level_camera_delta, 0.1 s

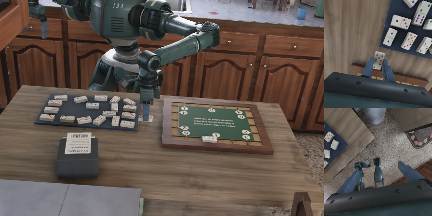R -504 584 1593, 0 100 0, -88 0 48, 110. L -7 726 1203, 0 100 -2, 1 2 100, 24. Base. Camera 1647, 3 50 87, 100 -7 0

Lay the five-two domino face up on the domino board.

R500500500 L558500480499500499491
